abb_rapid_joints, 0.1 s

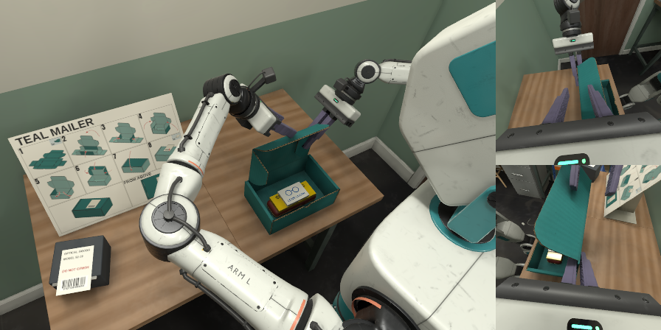R joints 93 61 -98 99 121 -57 -54, 488 -169 161, 9 63 -77, 99 -14 0, 8. L joints 98 21 -90 76 129 -63 -50, 503 -80 273, -10 -70 -71, -99 15 -1, 48. Torso joints 365. Base. Camera 93 413 890, 46 -42 -78, -63 -77 4
T_ROB_R: MoveAbsJ [92.6,60.7,-98.5,99.3,121.4,-56.9,-54.3], vmax, fine, tool0;
T_ROB_R: g_MoveTo 8.2;
T_ROB_L: MoveAbsJ [97.7,21.1,-89.6,76.1,129.0,-62.8,-50.1], vmax, fine, tool0;
T_ROB_L: g_MoveTo 47.6;
Set_torso [364.7];
Set_base [0.0,0.0,0.0];

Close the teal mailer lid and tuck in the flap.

T_ROB_R: MoveAbsJ [92.4,60.7,-98.4,99.1,121.8,-56.3,-53.8], vmax, fine, tool0;
T_ROB_R: g_MoveTo 4.9;
T_ROB_L: MoveAbsJ [95.1,22.6,-90.5,80.1,127.0,-59.8,-49.5], vmax, fine, tool0;
T_ROB_L: g_MoveTo 47.9;
Set_base [0.2,-0.2,0.0];
